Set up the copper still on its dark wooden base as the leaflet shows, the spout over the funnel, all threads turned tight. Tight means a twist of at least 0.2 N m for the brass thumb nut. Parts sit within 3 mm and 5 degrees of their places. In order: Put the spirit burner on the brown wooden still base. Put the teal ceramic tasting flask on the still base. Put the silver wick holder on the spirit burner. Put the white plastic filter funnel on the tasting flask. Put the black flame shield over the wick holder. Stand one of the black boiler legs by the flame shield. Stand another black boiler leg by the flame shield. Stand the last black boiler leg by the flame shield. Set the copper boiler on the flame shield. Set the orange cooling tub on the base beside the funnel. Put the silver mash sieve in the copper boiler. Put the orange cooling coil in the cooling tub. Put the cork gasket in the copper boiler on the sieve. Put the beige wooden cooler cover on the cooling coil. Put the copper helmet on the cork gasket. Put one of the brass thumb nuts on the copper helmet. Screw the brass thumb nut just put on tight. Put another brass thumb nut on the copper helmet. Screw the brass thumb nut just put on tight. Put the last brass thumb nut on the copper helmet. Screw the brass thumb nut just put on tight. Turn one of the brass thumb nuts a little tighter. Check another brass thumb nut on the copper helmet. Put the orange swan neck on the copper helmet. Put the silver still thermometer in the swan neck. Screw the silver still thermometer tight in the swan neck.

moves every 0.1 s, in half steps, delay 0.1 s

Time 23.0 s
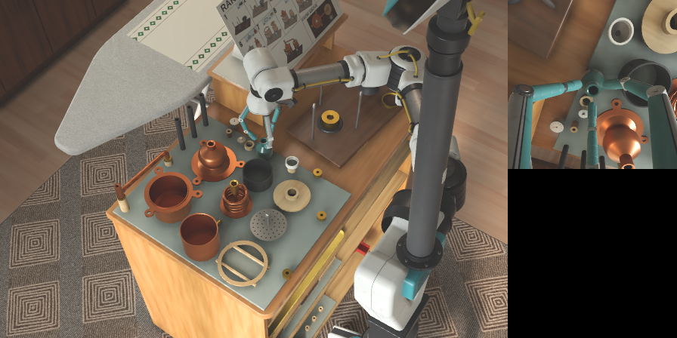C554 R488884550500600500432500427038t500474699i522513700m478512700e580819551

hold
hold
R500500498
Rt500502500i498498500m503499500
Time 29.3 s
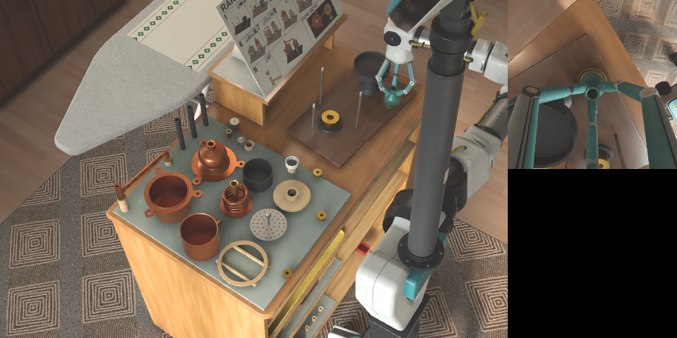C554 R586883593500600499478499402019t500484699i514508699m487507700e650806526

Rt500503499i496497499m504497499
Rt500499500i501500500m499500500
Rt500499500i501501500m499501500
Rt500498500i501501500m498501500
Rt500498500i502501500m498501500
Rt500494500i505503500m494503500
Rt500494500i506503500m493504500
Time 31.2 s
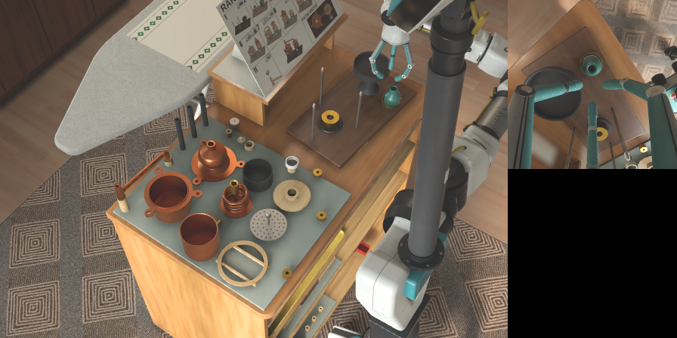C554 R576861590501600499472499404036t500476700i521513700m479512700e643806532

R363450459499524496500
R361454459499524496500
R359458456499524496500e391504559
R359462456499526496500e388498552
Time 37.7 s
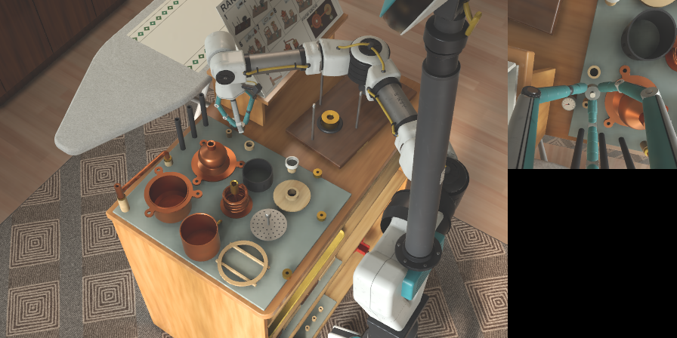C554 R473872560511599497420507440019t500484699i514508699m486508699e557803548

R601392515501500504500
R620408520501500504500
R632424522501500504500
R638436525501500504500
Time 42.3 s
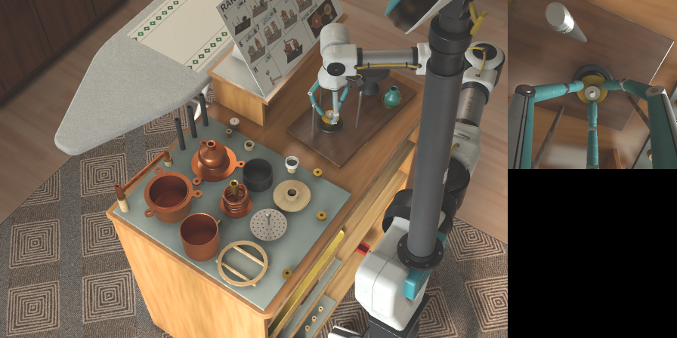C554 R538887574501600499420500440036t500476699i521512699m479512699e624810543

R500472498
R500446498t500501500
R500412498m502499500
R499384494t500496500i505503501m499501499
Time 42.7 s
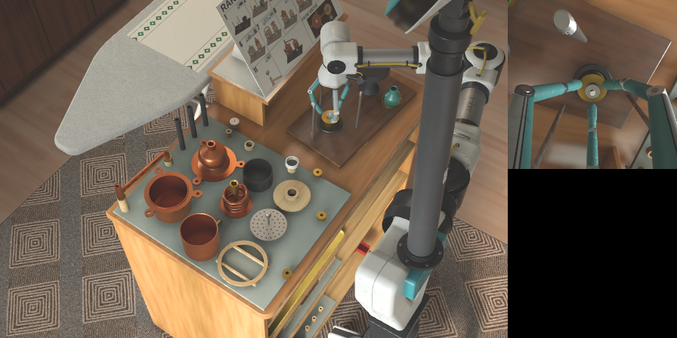C554 R538882574501600499420500440039t500475700i521512699m476514700e624809543

R492364487500498500500t500493500i506504501m497502499
R481360470500496500500e478472511
R462370447500494500500e465464516
R444390422500492500500e455464517
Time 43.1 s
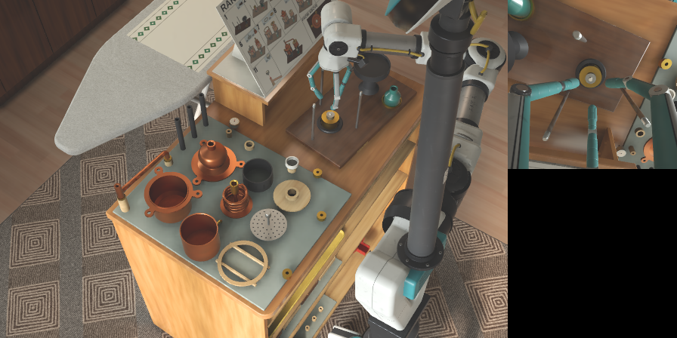C554 R536863572500600499421499439050t500468700i526516700m473515699e621805544

R427416401500490500500
R417444389500488500500
R412478382500486500500
R411510380500486500500
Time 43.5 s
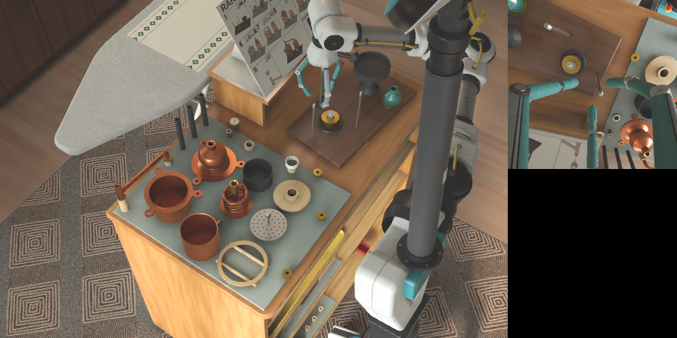C554 R525850557500600500424500435050t500468700i527516700m473516699e611801548

R414544384500488500500
R424570396500490500500
R439600417500492502500e456520511
R457618440500494502500
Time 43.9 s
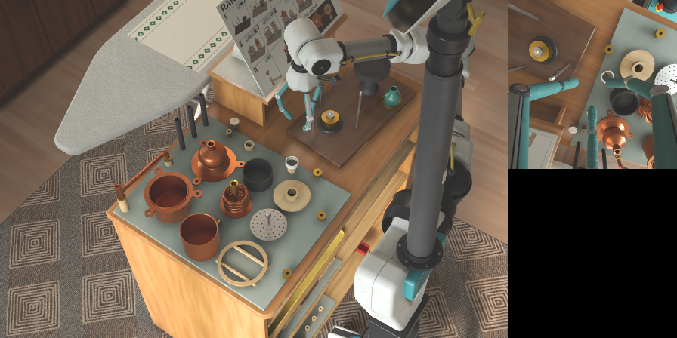C554 R512857540501600500428501430050t500468700i527516700m473516699e600801550

R478628464
R489620480
R497598491500498502500
R501570496
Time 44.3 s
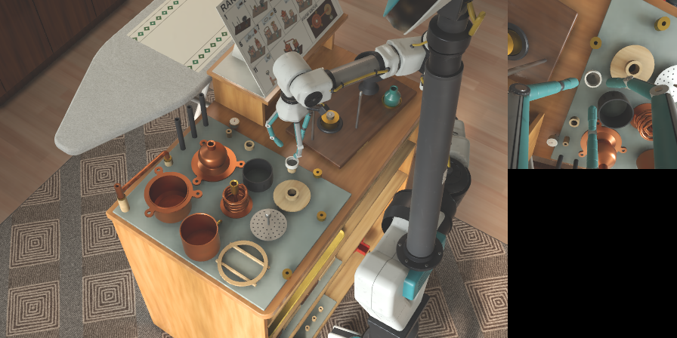C554 R508876535500600500430500429050t500468700i527516700m473516699e597807551

hold
R501518496
hold
hold
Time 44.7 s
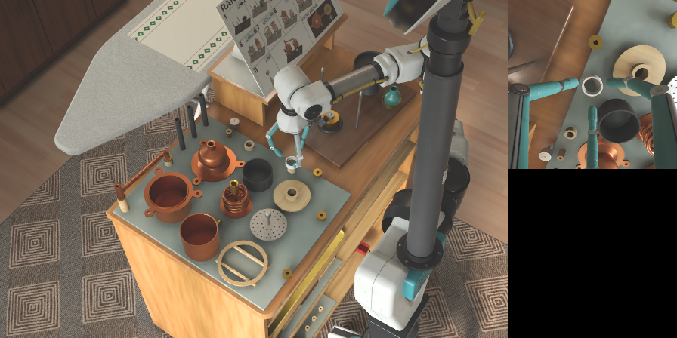C554 R508883535500600500430500428050t500468700i527516700m473516699e598809551

hold
R500512498
R502526498
R502536498
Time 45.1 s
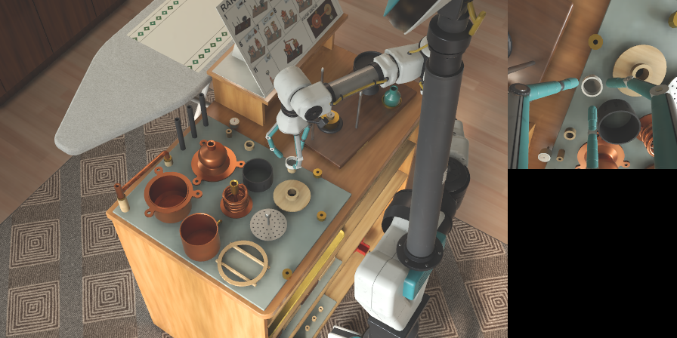C554 R508885535500600500430500428050t500468700i527516700m473516699e598810551

R502538498
R500526498
hold
hold
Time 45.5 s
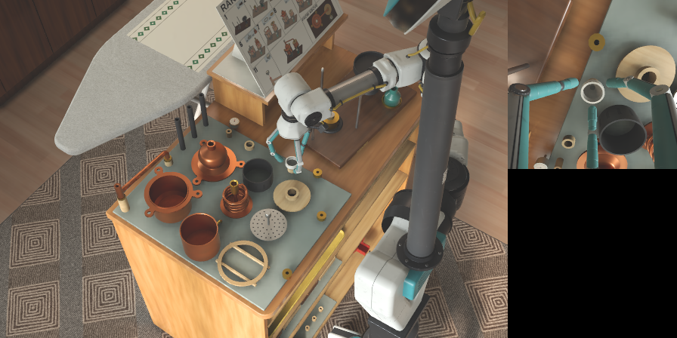C554 R508890535500600500430500428050t500468700i527516700m473516699e598812551

Rt500503500i497498500m502499500
Rt500509500i492495500m507496500
Rt500513500i489493500m510494500
Rt500511500i495497500m510494500
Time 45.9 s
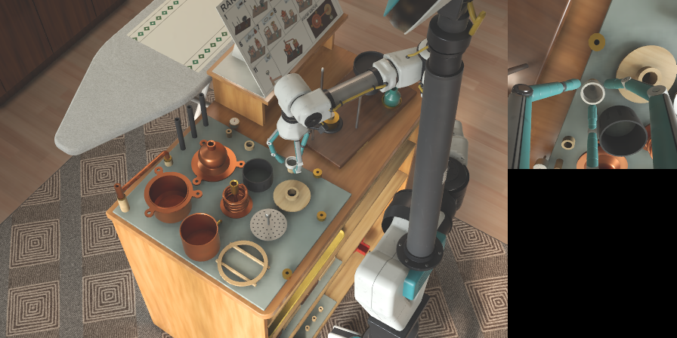C554 R508890535500600500430500428035t500476700i520512700m478512700e598812551

Rt500501499m501500499
Rt500505497i491495496m507496497
Rt500511496i484490494m513491495
Rt500515496i480488493m518489494
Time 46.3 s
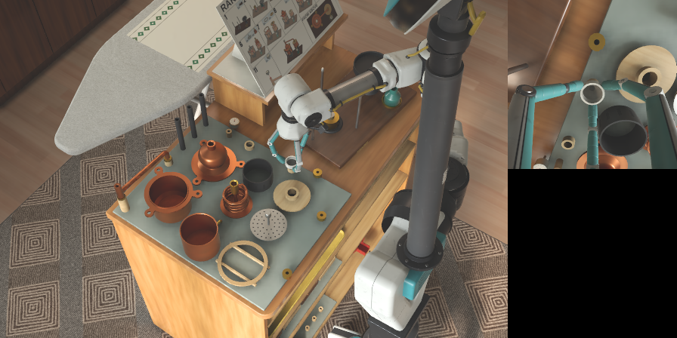C554 R508890535500600500430500428033t500478699i519511699m479512699e598812551

Ri482489494
hold
hold
R500484498t500513496
R500466498
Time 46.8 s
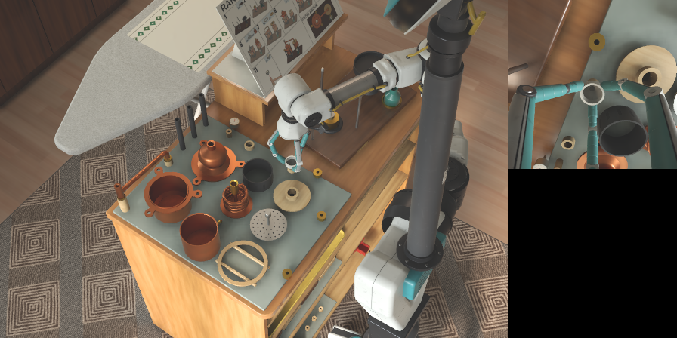C554 R508890535500600500430500428032t500479699i518511699m480512699e598812551

R500440498
R508420499e511466498
R539408511500494498500e540468492
R573406522500488498500e576472484
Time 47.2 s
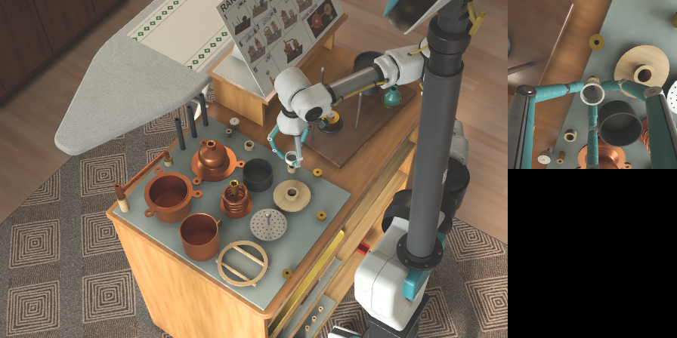C554 R508882535499600500430500428032t500479699i519511699m480512699e600808551

R606414534500484500500e610484472
R623422539500480500500
R631426542500478500500
R632428544500478498500
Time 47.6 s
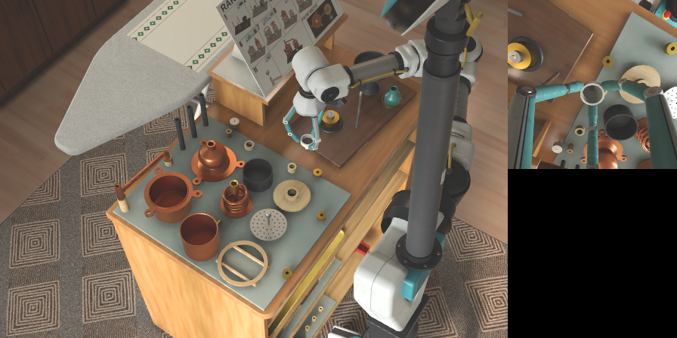C554 R524868541499600500437500422032t500479699i519511699m480512699e618806546

R632432548500478498500
R631438556500478498500
R629444566500478498500
R625452576500478498500
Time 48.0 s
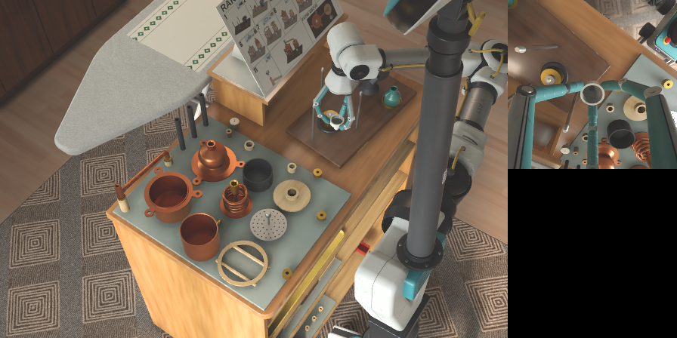C554 R544858549499600500447500415032t500479699i519511699m480512699e635807537

R619460587500476498500
R614468596500476498500i481490494m518489494
R608478607500478498500
R603486612500478498500
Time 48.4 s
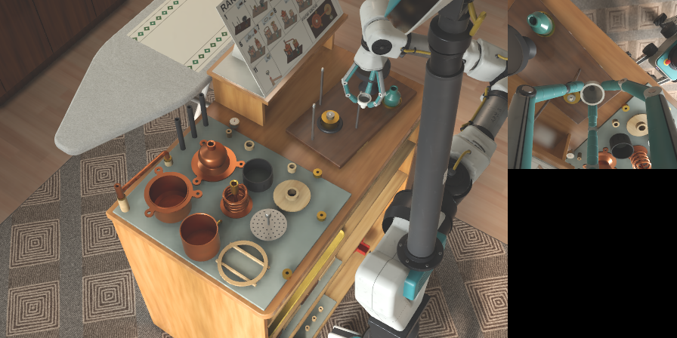C554 R562853563499600500458499409032t500479699i518512700m480512699e645809531

R600492618500478498500e516508489
R596498619502478498500e509508495
R589520612502480498500e505508497
R575548596502482500500
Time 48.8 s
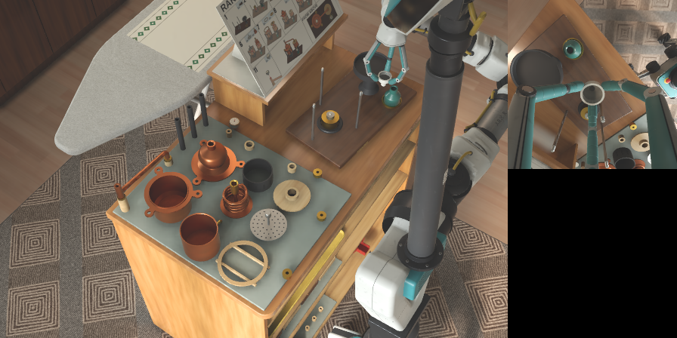C554 R578852582499600499469499405032t500479699i518512700m480512699e646810529

R552576565
R531592536
R512586512
R504568501
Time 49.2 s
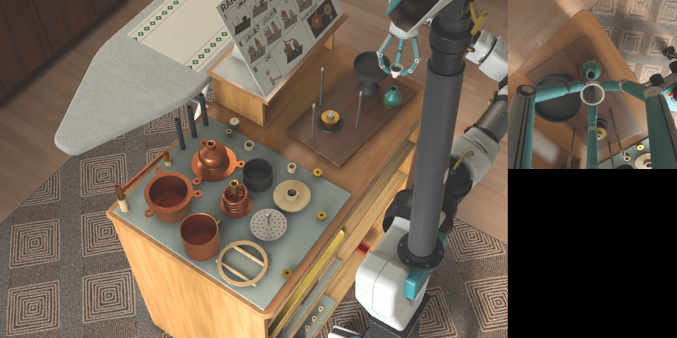C554 R586863593499600498475498403032t500479699i518512700m480512699e648811528

R501540496t500512497i482489493
hold
R499506496502500500500
hold
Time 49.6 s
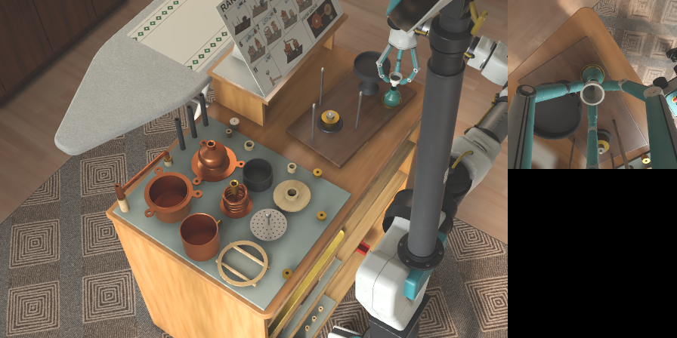C554 R586870593499600499475499403032t500478699i518511699m480512699e649811527

R500498498
hold
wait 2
R501500496
R503504496
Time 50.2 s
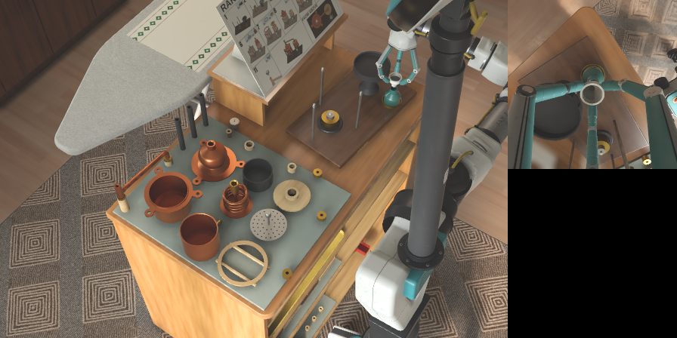C554 R586871593499600500475500403032t500478699i518511699m480512699e649811527

R503508494498500500500
R503510494
R501512496
R501512496
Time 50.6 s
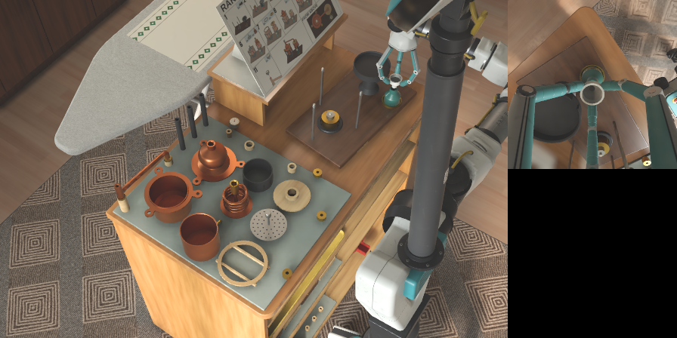C554 R586872593500600499475499403032t500478699i518511699m480512699e650811526

R500512498
R500512498
R500512498
R501512496
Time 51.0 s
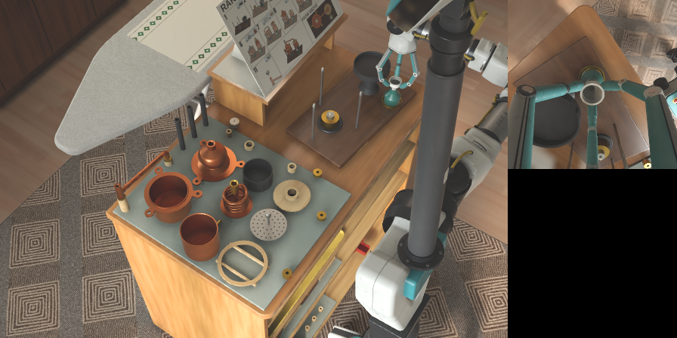C554 R586875593500600499475499403032t500478699i518511699m480512699e650811526

R501510496i482489493m519490493
hold
hold
hold
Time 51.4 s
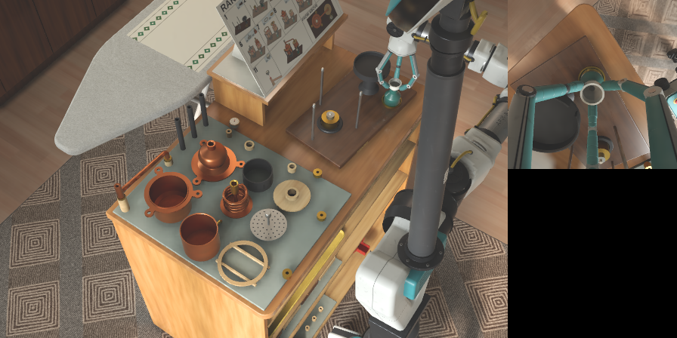C554 R586877593500600499475499403032t500478699i519511699m480512699e650811526

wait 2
Rt500506498i491495497m509495497
Rt500501500i500500501m500500501
Rt500499500i501500500m499500500
Rt500498500i501501500m499501500
Rt500498500i501501500m499501500
Rt500497500i502501500m498501500
Rt500494500i507504500m494503500
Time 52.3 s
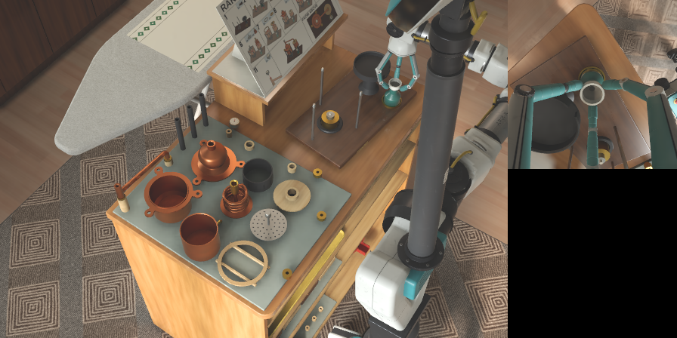C554 R586877593500600499475499403038t500475699i521513700m478513699e650811526

Rt500494500
Rm497501500
hold
R500486498
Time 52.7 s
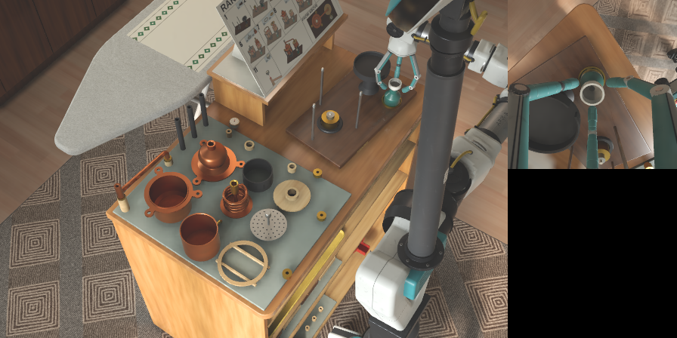C554 R586877593500600499475499403050t500469699i527516700m473516699e650811526

R500468498
R499436496t500494500i505502499m495503500
R495402495t500488500i510505499m490506500e487502514
R479388482500502500500t500484500i513508500m486508500
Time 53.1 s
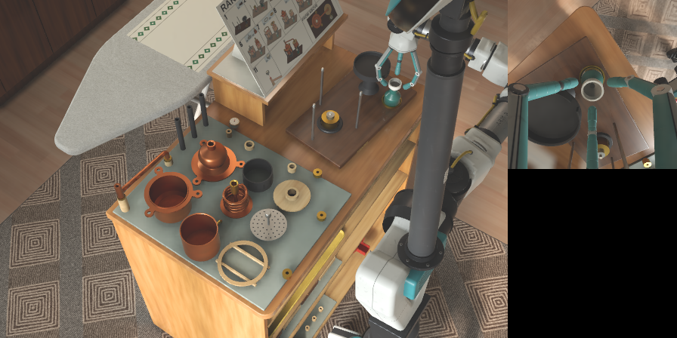C554 R586870593500600499475499403061t500463699i532518699m468518699e649811527

R449390465500508500500t500483500i515509500m485509500
R418412444500514498500
R394434430500518498500
R379452421500520500500m498501500
